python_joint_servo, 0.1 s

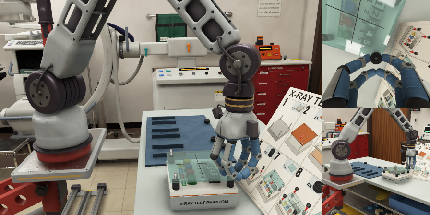R joints 28 30 110 0 40 -48, 738 -243 100, 1 0 -100, 94 35 0, 21, tips 19 -18 146, 18 19 146, -18 6 142, -18 -8 142. Torso joints 425. Base. Camera 540 -774 405, 5 96 -26, 100 -6 -3
arm.servo_j([0.484, 0.523, 1.913, -0.001, 0.699, -0.843])
arm.gripper.move(0.021)
arm.move_thumb(0.019, -0.018, 0.146)
arm.move_index(0.018, 0.019, 0.146)
arm.move_middle(-0.018, 0.006, 0.142)
arm.move_ring(-0.018, -0.008, 0.142)
torso.move(0.425)
base.move(0.000, 0.000, 0.000)

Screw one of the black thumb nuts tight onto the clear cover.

arm.servo_j([0.498, 0.509, 1.939, 0.013, 0.688, -0.317])
arm.gripper.move(0.006)
arm.move_thumb(0.018, -0.008, 0.142)
arm.move_index(0.018, 0.003, 0.140)
arm.move_middle(-0.018, 0.003, 0.141)
arm.move_ring(-0.018, -0.005, 0.141)
